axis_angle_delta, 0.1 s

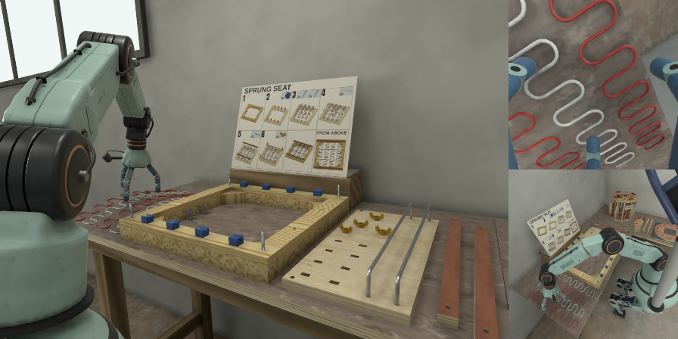R 443 484 36, 0 20 -98, 87 48 10, 125, tips 0 -70 147, 61 35 147, -61 35 147. Base. Camera -200 -458 283, 81 56 -18, 56 -83 -4

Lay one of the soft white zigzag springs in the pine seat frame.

position: 0.0 0.0 -1.5; gripper: 12.5; thumb: 0.0 0.0 0.0; index: 0.0 0.0 0.0; middle: 0.0 0.0 0.0
base: 0.0 0.0 0.0
